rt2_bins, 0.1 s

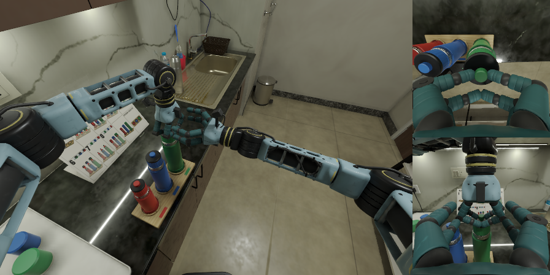R 539 59 1174, 42 91 0, 91 -42 0, 82, tips 19 -49 131, 19 49 131, -19 48 131, -19 -49 131. L 562 110 1107, 0 0 -100, 90 -44 0, 15, tips 19 15 109, 19 -16 109, -19 -7 108, -19 6 108. Base. Camera 135 -3 1545, 68 -2 -74, -3 -100 0

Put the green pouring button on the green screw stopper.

0 128 128 128 128 128 128 68 128 128 128 128 128 128 128 128 128 128 128 128 128 128 128 128 128 128 255 128 128 128 128 128 128 128 128 128 128 128 128 128 128 128
